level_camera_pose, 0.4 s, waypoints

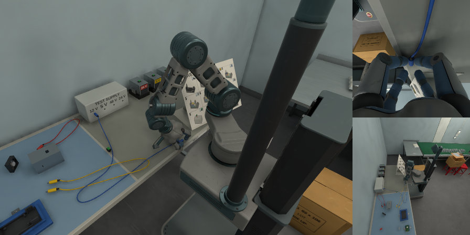R 56 708 712, 44 81 40, -5 -42 90, 28, tips 0 -23 157, 23 0 157, 0 24 157, -24 0 158. Base. Camera 735, 3 63 78, 100 -5 0
R514677428544581540495458590028t500500500i500500500m500500500r500500500 B500500500

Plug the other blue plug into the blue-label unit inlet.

R514677428544581540496458591004t500512495i482500491m500481492r519500490
